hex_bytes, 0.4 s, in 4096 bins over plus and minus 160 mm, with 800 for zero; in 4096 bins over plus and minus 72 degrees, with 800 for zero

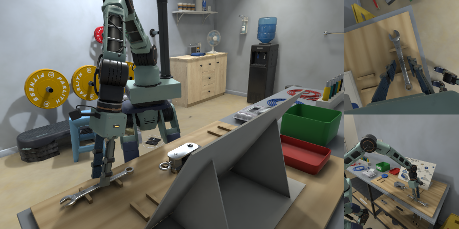R -212 364 521, -20 96 -19, -67 1 74, 40. Base. Camera 424, -1 35 94, 100 4 0

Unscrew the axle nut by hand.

7537A56308637D3AA2B57800800800
